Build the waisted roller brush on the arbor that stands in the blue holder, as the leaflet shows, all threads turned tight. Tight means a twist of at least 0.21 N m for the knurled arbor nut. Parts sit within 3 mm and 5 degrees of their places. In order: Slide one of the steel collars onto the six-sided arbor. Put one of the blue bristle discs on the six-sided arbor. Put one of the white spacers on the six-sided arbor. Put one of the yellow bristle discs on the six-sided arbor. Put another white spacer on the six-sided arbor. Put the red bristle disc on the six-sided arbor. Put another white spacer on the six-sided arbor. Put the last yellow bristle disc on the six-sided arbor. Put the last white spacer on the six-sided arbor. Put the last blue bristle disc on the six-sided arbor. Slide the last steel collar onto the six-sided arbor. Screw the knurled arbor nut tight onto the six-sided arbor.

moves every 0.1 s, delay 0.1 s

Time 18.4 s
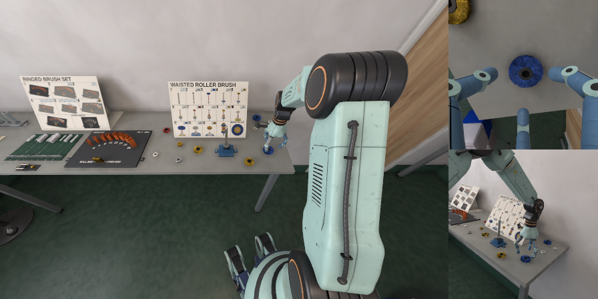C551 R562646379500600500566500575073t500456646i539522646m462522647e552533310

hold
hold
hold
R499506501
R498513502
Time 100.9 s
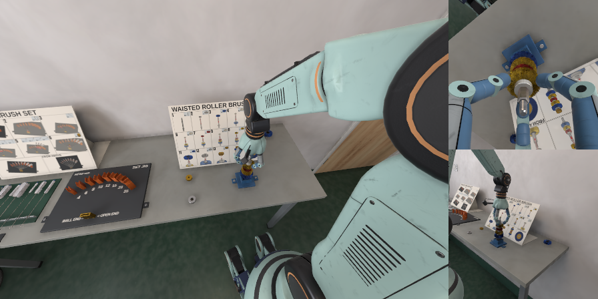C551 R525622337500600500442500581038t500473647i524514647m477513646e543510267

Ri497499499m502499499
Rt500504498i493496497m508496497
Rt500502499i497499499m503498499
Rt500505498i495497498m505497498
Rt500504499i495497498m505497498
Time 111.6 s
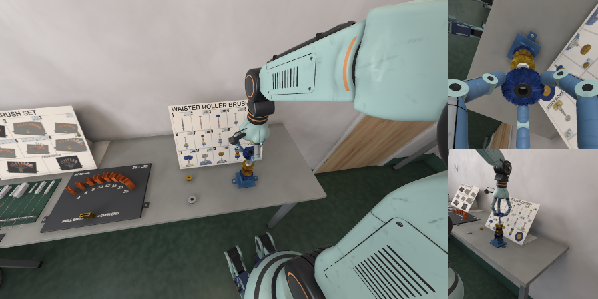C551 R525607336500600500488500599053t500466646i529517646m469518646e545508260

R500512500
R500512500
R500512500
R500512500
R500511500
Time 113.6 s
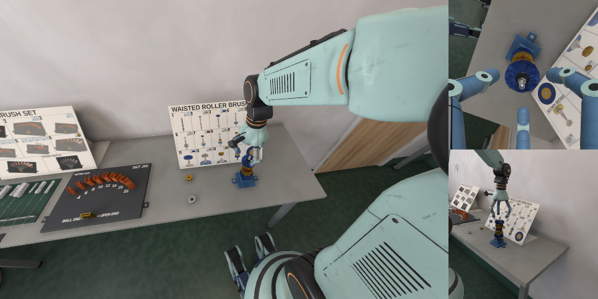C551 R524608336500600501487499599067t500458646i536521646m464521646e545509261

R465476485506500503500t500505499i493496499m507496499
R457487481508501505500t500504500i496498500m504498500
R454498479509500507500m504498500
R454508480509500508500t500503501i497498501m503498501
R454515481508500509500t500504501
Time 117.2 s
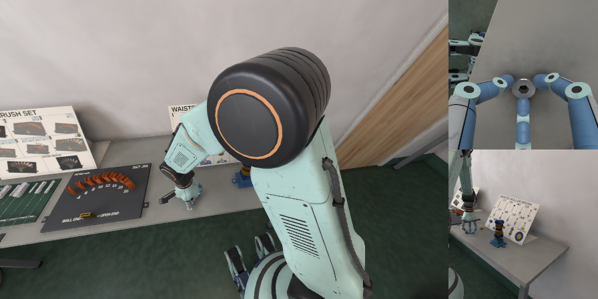C551 R466655313500600500487500599029t500478647i520512647m480511647e512525285

hold
hold
R500491500
R500480500
R502468500501498501500
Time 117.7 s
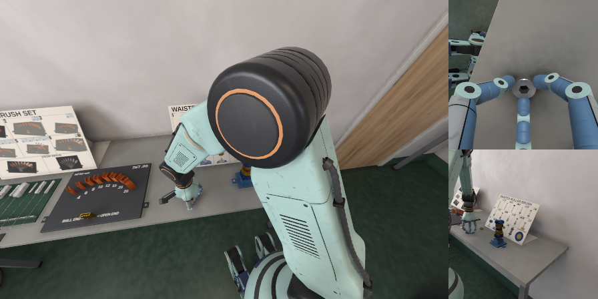C551 R466654313500600500488500599027t500480646i519511646m481511646e513524284

R504460501502496503500
R508453503505494505500
R514450505507493507500
R520452506509492507500
R524454508510491507500
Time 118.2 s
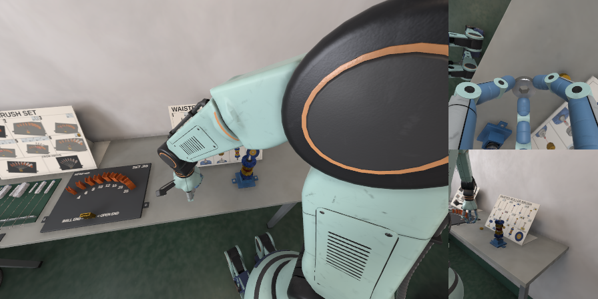C551 R469632314492599507480491598027t500480646i519511646m481511646e530514273

R529458511509490504500
R533462513507490501500
R538467516504490497500
R542472518501490494500
R544478520496491491500
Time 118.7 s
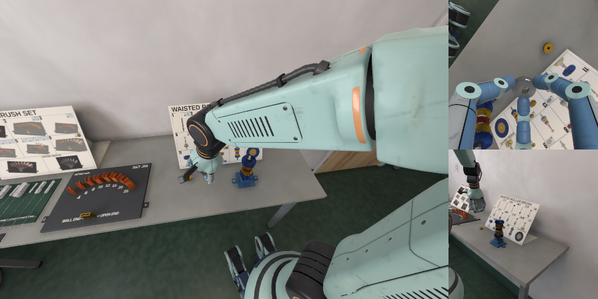C551 R486609321484597519463476590027t500480646i519511646m482511646e551508255

R546482521493491489500m507494497
R547488521491491490500
R547492521490492491500
R542496519492495494500
R536499516495496496500
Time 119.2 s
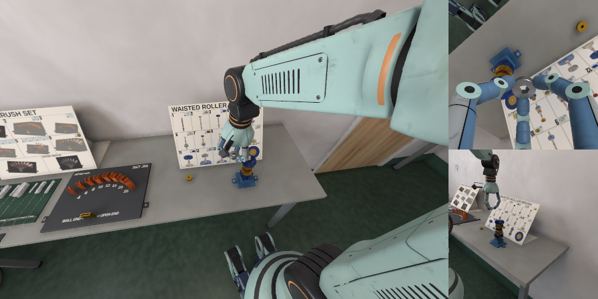C551 R512601331496600505445493584027t500480647i519511646m481511646e548507254

R528500512
R521501509499499498500
R511501506
R504500502
hold
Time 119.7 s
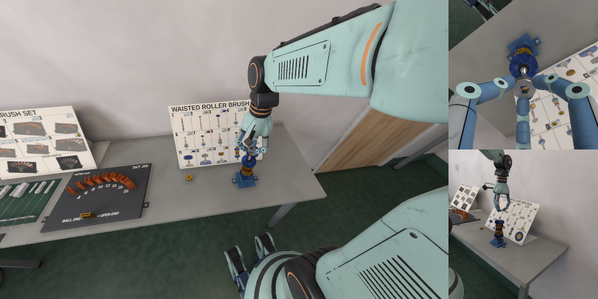C551 R525600336499600500442499581027t500480647i519512646m481511647e546508257

R500500500
R499502500
R499509500500501500500
R499517500500503500500
R499520500
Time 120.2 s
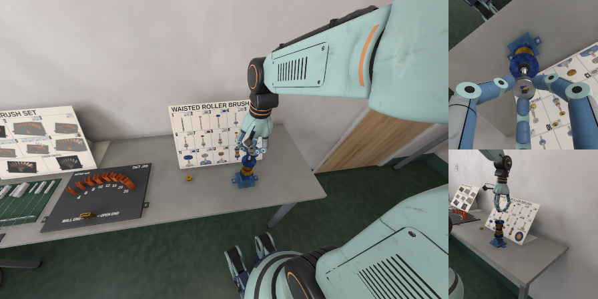C551 R526602336500600501442499582027t500480647i519512646m481511647e546508257

R499518501
R500515500
R500512499
R500511500
R500511500m508495496
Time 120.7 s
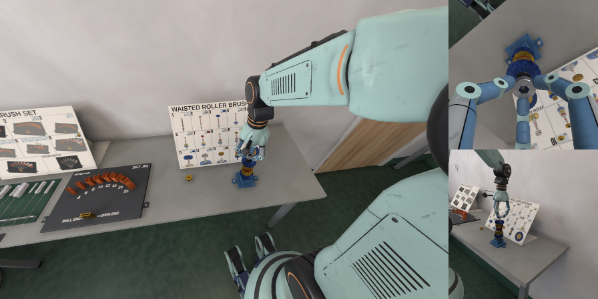C551 R525611336500600500444500583027t500480647i519512646m481511647e545509261

R500509500
R500507500t500504498i495497498m506496497
R500504500t500502499i498499499m502499499
Rt500499500i501501500m499500500
Rt500497500i503502500m497502500
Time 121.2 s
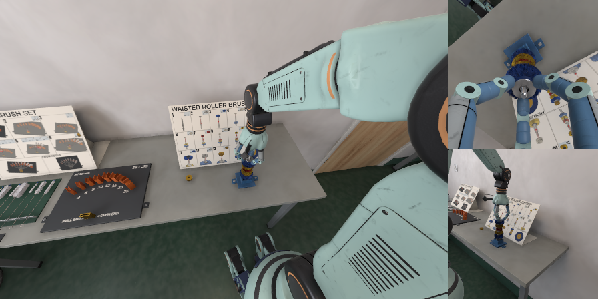C551 R525615336500600500444500583028t500479647i519511646m481511646e544509263

Rt500495500i504503500m496502500
Rt500493500i505503500m495503500
Rt500495500i503501500m497502500
hold
hold
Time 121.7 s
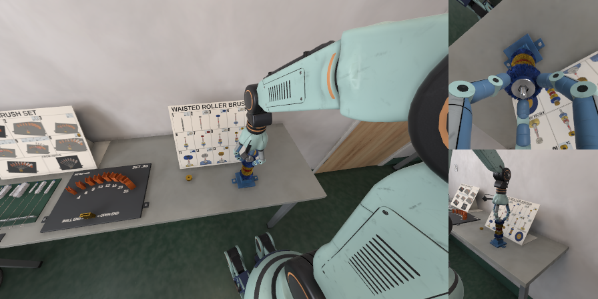C551 R525615336500600500444500583040t500472647i524515646m476514647e544509263

hold
R500490500t500498500i502501500m498501500
R499479500
R494471496501497500500
R486471491502493501500
R475483485504488502500
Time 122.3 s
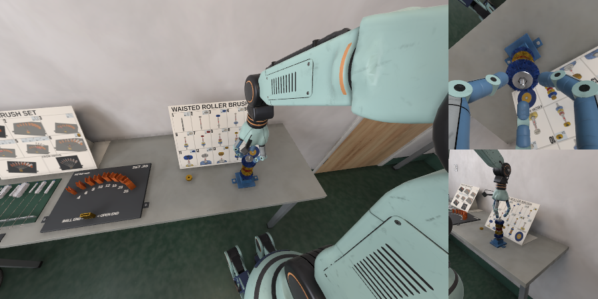C551 R524608336500600501443499582045t500470647i526515646m474515647e545508259

R467500481507485502500
R464510483508484503500
R467513489508485504500
R468514495508485504500
R468514499508484504500
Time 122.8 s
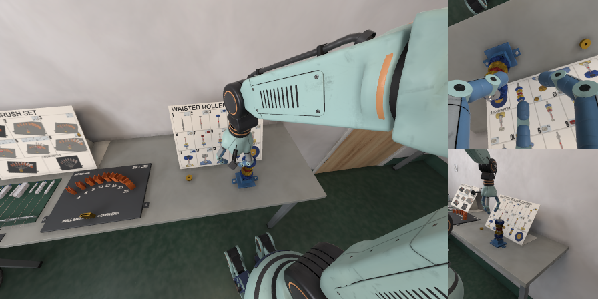C551 R508607328495599513424487564045t500469647i527515646m474515647e550507252

R469515501507483503500
R468515504506482502500
R468514506505483501500
R468514507503483499500
R468514509501482498500
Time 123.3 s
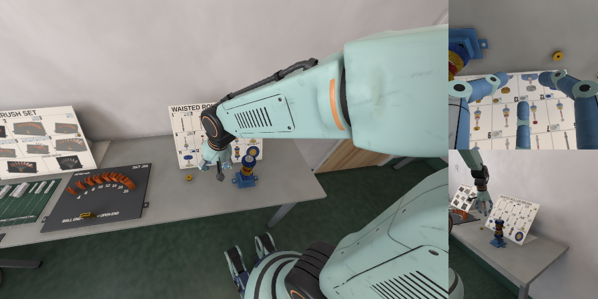C551 R490614330486597522409479534045t500469647i527515646m474515647e546508259

R468515510500482497500
R469517510498483495500
R471518509496484494500
R472520509495484493500
R473522508495484493500
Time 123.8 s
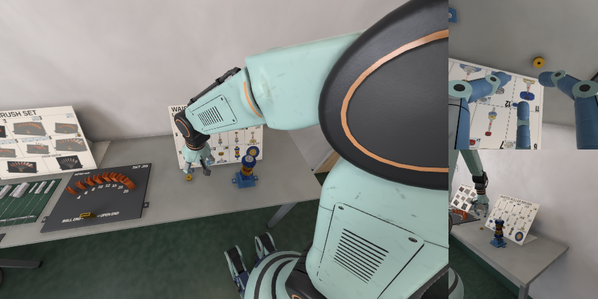C551 R473623335488598515401487503045t500469647i527515646m474515647e532514275

R475528508494485493500
R478533507494486494500
R484535506495487495500
R490535503496489496500
R495530501498494498500
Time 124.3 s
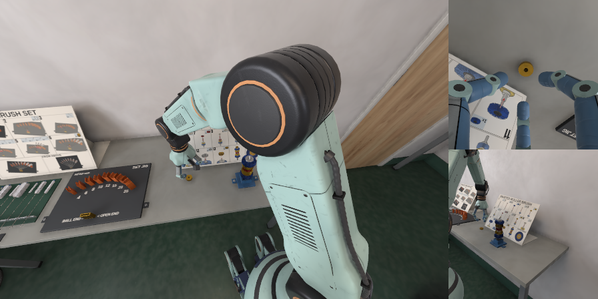C551 R461639339498600502403499476045t500469647i527515646m474515647e515527290

R499522500500498500500
R500511500
hold
hold
hold
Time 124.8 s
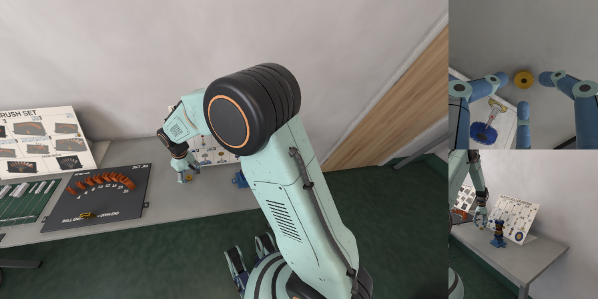C551 R459649339500600500404500471045t500469647i527515646m474515647e510532294

R500507500
R501513500
R501515500
R500512499
hold
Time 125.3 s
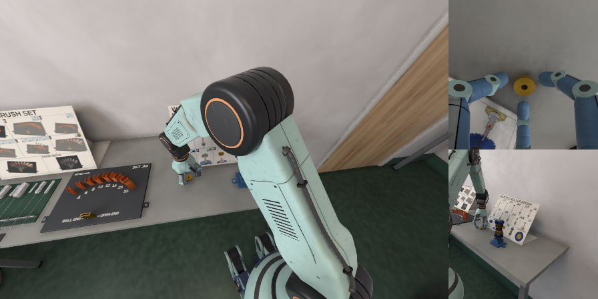C551 R459654339500600500404500471045t500469647i527515646m474515647e509534295

R500502500
hold
Rt500512500i490495500m510494500
hold
Rt500511500i490494500m510494500
Rt500503499i497498499m504498499
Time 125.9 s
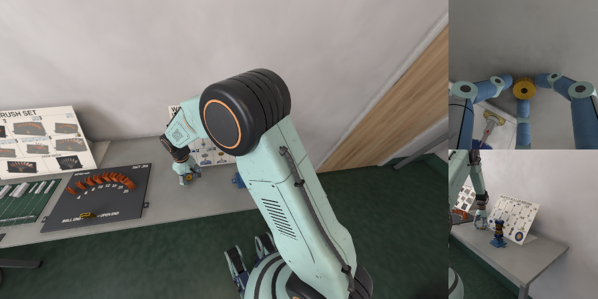C551 R459655339500600500404500471030t500478647i521512647m480512647e508534296

Rt500506497i493495496m508496496
Rt500510495i487493493m513493493
Rt500510495i487492493m513493493
hold
hold
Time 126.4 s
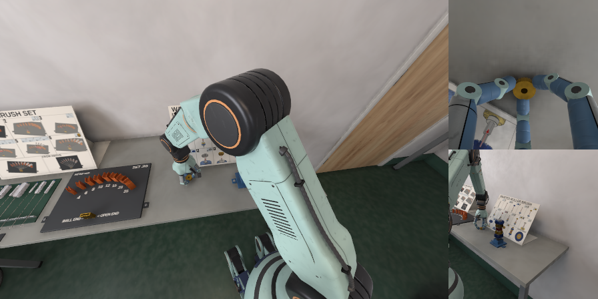C551 R459655339500600500404500471025t500481646i519511646m482510646e508534296

R500489500500499500500
R500477500i487493494
R502467499501496501500
R505460499503493502500
R510456499505489504500
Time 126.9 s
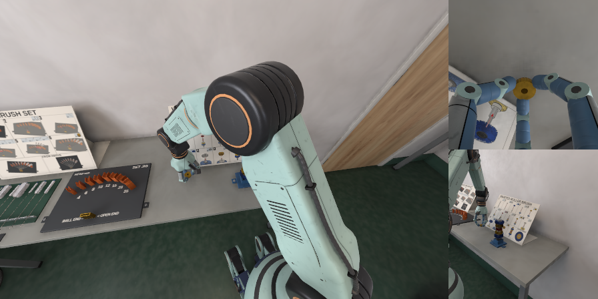C551 R460646339499600501405500468024t500481646i519511646m482509646e511530293

R514453499508487506500
R519457499509486506500
R522461499510485505500
R525466499509485503500
R529467499509485502500
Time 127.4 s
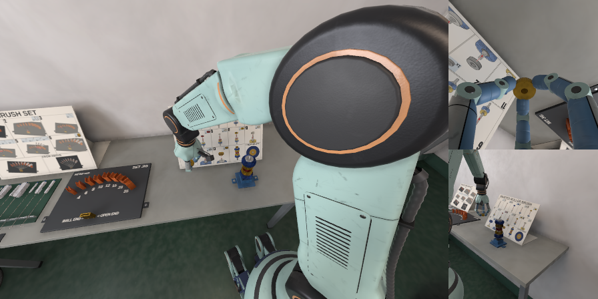C551 R468623338488598515416498446024t500481646i519511646m482509646e528516278

R533470498507484499500
R538473498504484496500
R539477499501484493500
R540481500498484491500m513495494
R541485500495485490500
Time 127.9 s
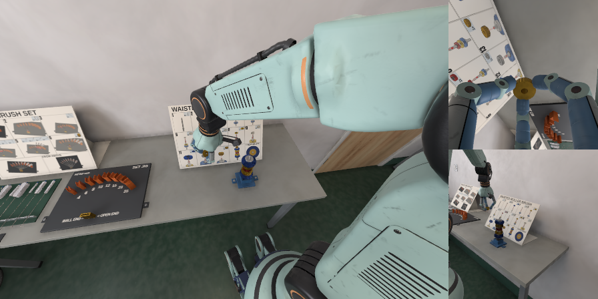C551 R487607338485597521436507423024t500481646i519511646m482509646e544509262

R542489501493486490500
R544492501491486491500
R545494500491487492500
R543496500492489494500
R539499500494492496500
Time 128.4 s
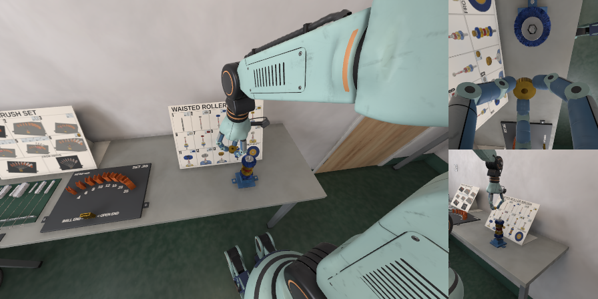C551 R511601337496600506461505408024t500481646i519511646m483510646e546508258

R531500500496495497500
R523501500
R512501500
Rt500508497i486493493m513495494
R500500500
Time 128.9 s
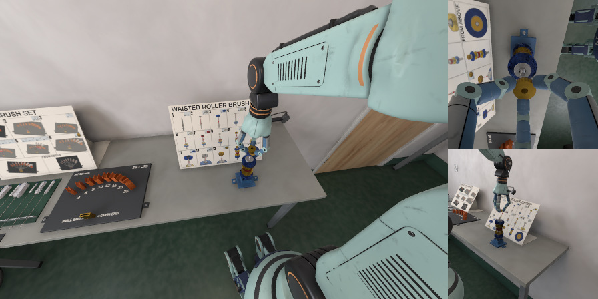C551 R526601336500600500469500405024t500481646i519511646m483510646e546508257

hold
R500501500
R499508501
R499515502
R499517502
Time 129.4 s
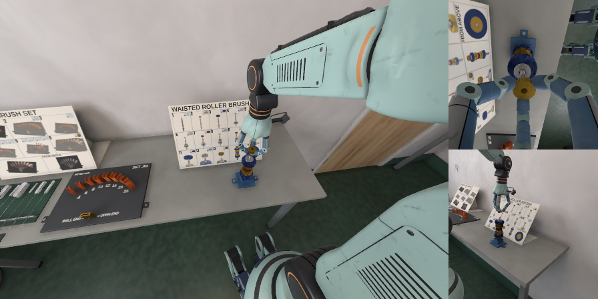C551 R525603336500600500469500405025t500481646i519511646m483510646e545508258

R499515501
R500511500
R500508500
R500507500
R500506500
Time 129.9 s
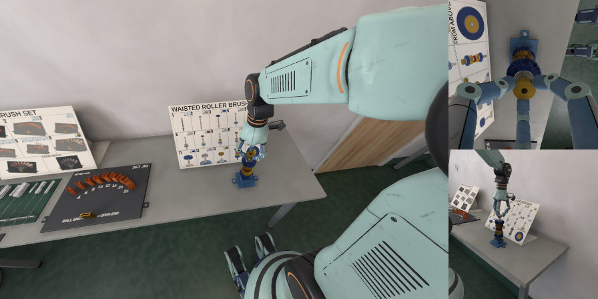C551 R525610337500600500469500405025t500481646i519511646m483510646e545509261

R500504500
R500503500
hold
hold
R500500500500503500500t500510496i485493493m514494493
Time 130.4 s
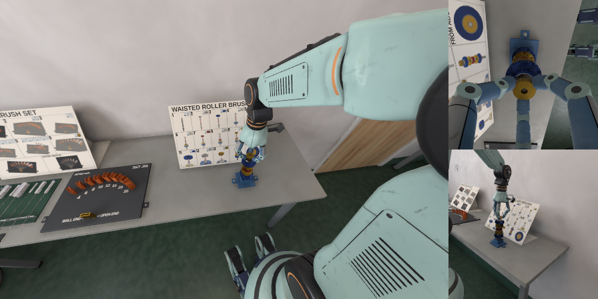C551 R525612337500600500469500405025t500481646i519511646m483510646e544509262

R500501500500521500500t500510495i484492492m515494492
R500502500500541500500
R500502500500550500500
R500502500500551500500
R500502500500553500500i482494491m512491493
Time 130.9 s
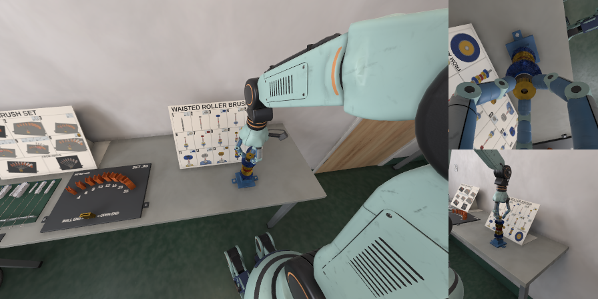C551 R525612337500600500427500431024t500481646i519510646m484512645e544509262

R500502500500553499500
R500501500500552499500
R500502500500552500500
R500502500501552500500
R500502500500552500500
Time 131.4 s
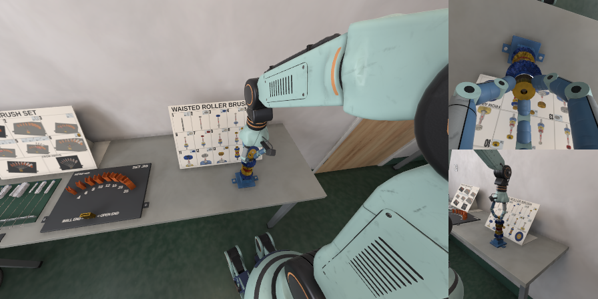C551 R525612337500600500402500522024t500481646i518510645m484511645e544509263

R499502500500552500500i483495492m513490493
R500501501500553500500
R500501501500552500500
R500502500500552499500
R500502500500552499500
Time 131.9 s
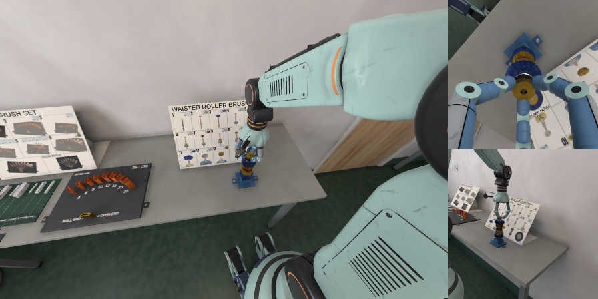C551 R525612337500600500464500593024t500480646i518510645m483510645e544509263

R500501500500551500500
R500501501501551500500t501511495i485494493m513491493
R500501501501552500500
R500500500500552500500
R500500500500551500500
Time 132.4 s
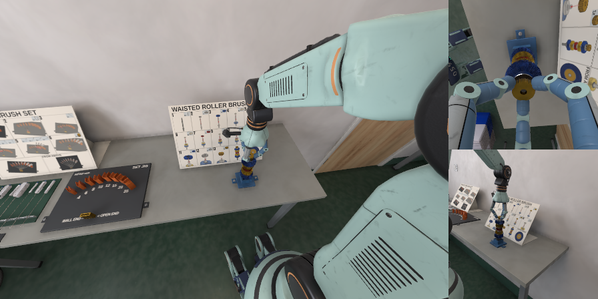C551 R525612337500600500558500582024t500480646i517511645m483510646e544509263

R500501500500551499500
R500500500501551499500
R500500501501551500500
R500500500500552500500
R500500500500551500500
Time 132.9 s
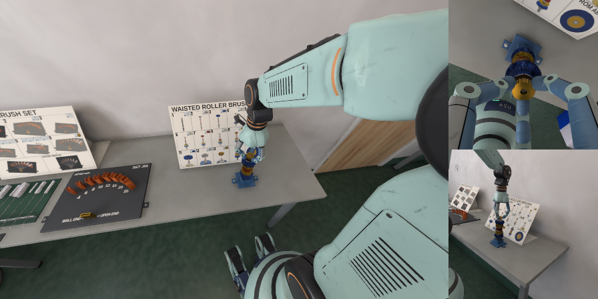C551 R525612337500600500600500498024t500480646i517511645m483510646e544509263

R500501501500551499500t500508497i489495495m510493495
R500500500500552499500t500503499i496498499m504497499
R500500500501545499500t500499500i501501500m499500500
R500500500501507500500t500497500i502501500m498501500
R500500500500468500500
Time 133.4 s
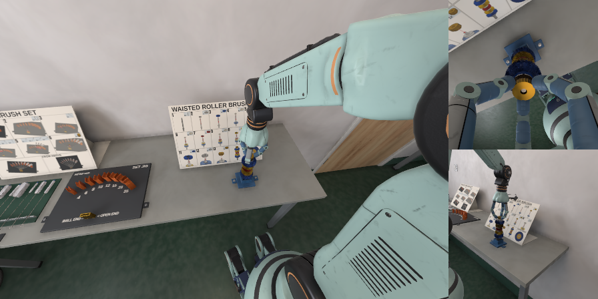C551 R525612337500600500558500419026t500479646i519511646m482511646e544509263

R500500500499449500500
R500500500499446500500
R500500500500447501500i499500500
R500499500500447501500
R500499500500446500500
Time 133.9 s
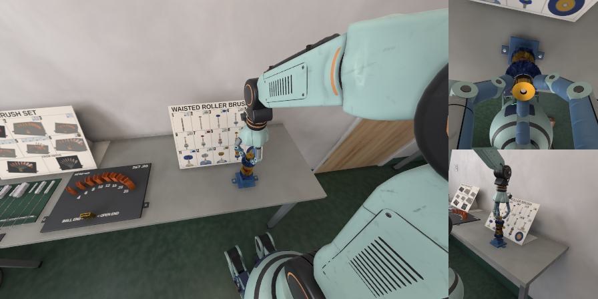C551 R525612337500600500599500487030t500477646i520512645m480511646e544509262

R500500500500446500500
R500500500499446501500
R500500500499447501500m499501500
R500500501500446500500
R500500500500446500500
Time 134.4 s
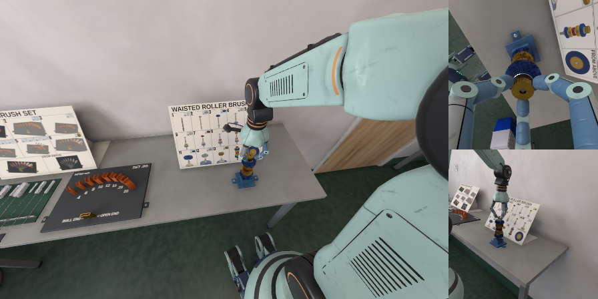C551 R525612337500600500563500578030t500477646i519512645m480511646e544509262

R500500500500447500500i501500500
R500500500499446500500
R500500500499447500500
R500500500500446501500
R500500500500446501500
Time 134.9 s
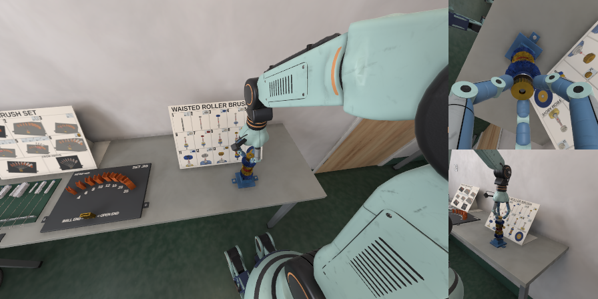C551 R525612337500600500467500594031t500477646i520512645m479512646e544509262

R500500500500446500500
R500500500500446500500
R500500500499446500500t500499500
R500500500499446500500
R500500500500446500500
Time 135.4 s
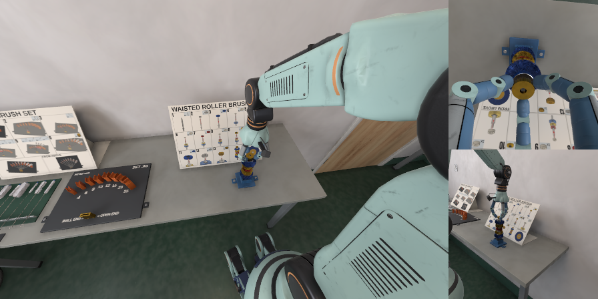C551 R525612337500600500402500521031t500477646i520512645m479512646e544509262

R500500500500446500500
R500500500500447500500
R500500500500446501500i501500500
R500500500500445501500
R500500500500445500500
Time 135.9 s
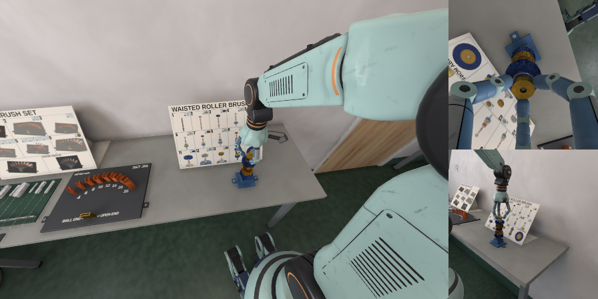C551 R525612337500600500430500428032t500476646i520512645m479512646e544509262

R500500500500449500500t500504501i497498501m504498501
R500500500500464500500t500501500i500500501m501500500
R500501500500479500500t500504498i494497498m506496497
R500501500500491500500t500505500i496498500m504497500
Rt500503501i499499501m500500501
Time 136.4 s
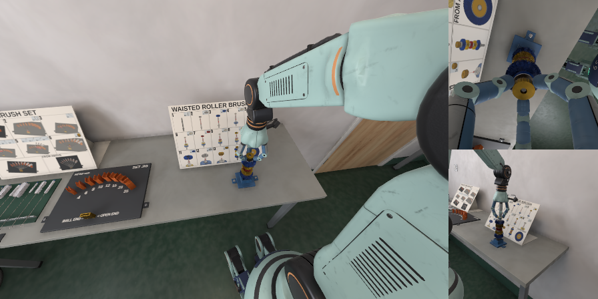C551 R525612337500600500500500400028t500478646i519511646m481511646e544509262

Rt500502500i496497499m504499499
Rt500506496i490493494m511494494
R500501500500504500500t500510494i484490491m516491491
R500500500500523500500m515492492
R500500500500544500500i486493493m514493493
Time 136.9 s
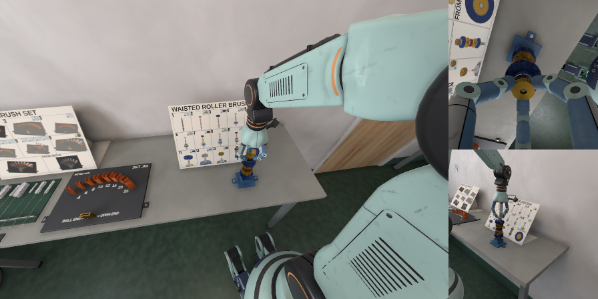C551 R525612337500600500500500400024t500480646i518510646m483510646e544509262

R500499500500554500500m513492493
R500499500500555500500
R500500501500554499500
R500499501500555499500
R500499500500555500500
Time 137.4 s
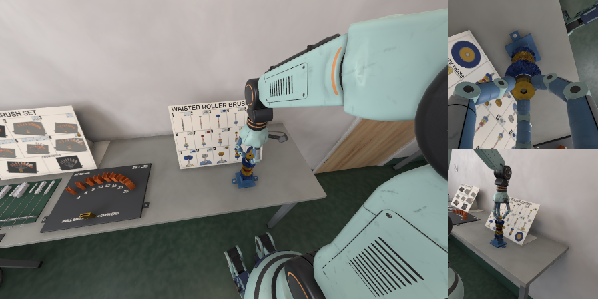C551 R525612337500600500419500441024t500480645i518510646m484510645e544509263

R500499500501555500500
R500499500500555499500
R500499500500556500500i485494493
R500499501501554500500
R500499500500555500500
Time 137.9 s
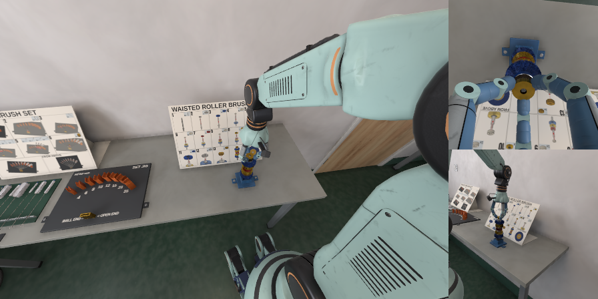C551 R525612337500600500408500540024t500480645i518510646m484510645e544509263

R500499500500555500500
R500499500500555499500
R500499500500555499500
R500499500501556500500
R500499501501554500500
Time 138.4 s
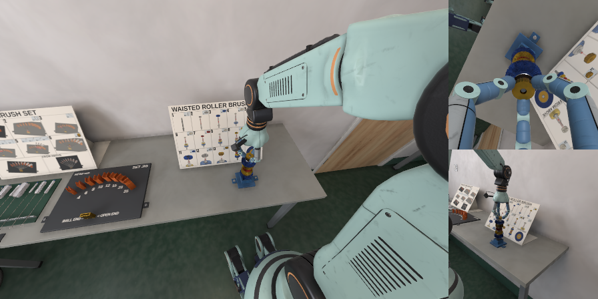C551 R525612337500600500488500599024t500480645i518510646m483510645e544509263

R500499500500555500500
R500499500500555500500
R500499500500555499500
R500499500500555499500
R499499500501555500500
